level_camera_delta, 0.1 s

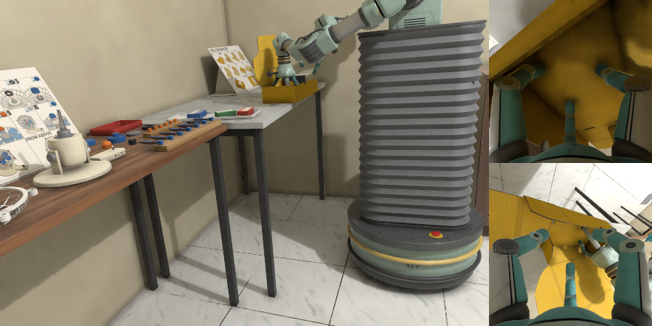R 315 140 1914, -36 82 -44, -41 -56 -72, 75, tips 0 -46 146, 39 23 146, -39 23 146. L 172 251 1767, 1 100 -1, -89 1 46, 85, tips 0 51 147, 43 -26 147, -43 -25 147. Base. Camera 1029, -3 30 95, 100 10 0

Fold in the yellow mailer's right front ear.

R532498488469496508501t500500500i500500500m500500500 L500515497501500501501t500500500i502506501m497502501 B500500500
